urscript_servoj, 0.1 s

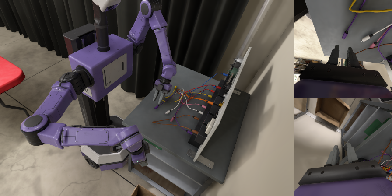R joints 105 67 82 101 -51 -94 16, 543 -296 932, 20 21 -96, -72 70 0, 27. L joints 163 -2 12 131 -147 39 56, 381 92 877, 1 -43 -90, 100 2 0, 27. Torso joints 650. Base. Camera 700 -607 1674, -34 61 -72, 82 56 8
servoj([1.8384, 1.1652, 1.4318, 1.7563, -0.8952, -1.6328, 0.2745]) # right
rq_move(180) # right
servoj([2.8439, -0.0262, 0.2108, 2.2857, -2.5605, 0.6867, 0.9760]) # left
rq_move(181) # left
set_torso([0.650])
set_base([0.000, 0.000, 0.0000])

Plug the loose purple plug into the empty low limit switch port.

servoj([2.8249, -0.0194, 0.2071, 2.2867, -2.5525, 0.6662, 0.9644]) # left
set_base([0.000, 0.000, 0.0001])
